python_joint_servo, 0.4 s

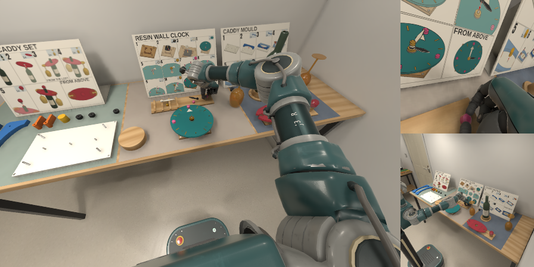R joints 96 23 -119 60 -111 70 -84, 727 -208 8, 0 -1 -100, 64 -77 0, 3, tips 18 33 106, 18 59 108, 7 43 68, -10 40 60, -21 40 54. Torso joints 580. Base. Head -14 53. Camera 127 -20 493, 58 -14 -80, -24 -97 0
arm.servo_j([1.681, 0.398, -2.080, 1.049, -1.931, 1.227, -1.463])
arm.gripper.move(0.003)
arm.move_thumb(0.018, 0.033, 0.106)
arm.move_index(0.018, 0.059, 0.108)
arm.move_middle(0.007, 0.043, 0.068)
arm.move_ring(-0.010, 0.040, 0.060)
arm.move_little(-0.021, 0.040, 0.054)
torso.move(0.580)
base.move(0.000, 0.000, 0.000)
head.move(-0.240, 0.921)

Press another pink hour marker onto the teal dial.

arm.servo_j([1.730, 0.415, -2.068, 1.087, -1.914, 1.266, -1.478])
arm.gripper.move(0.000)
arm.move_thumb(0.018, 0.038, 0.104)
arm.move_index(0.019, 0.052, 0.105)
arm.move_middle(0.007, 0.044, 0.064)
arm.move_ring(-0.010, 0.041, 0.057)
arm.move_little(-0.021, 0.041, 0.051)
head.move(-0.238, 0.920)
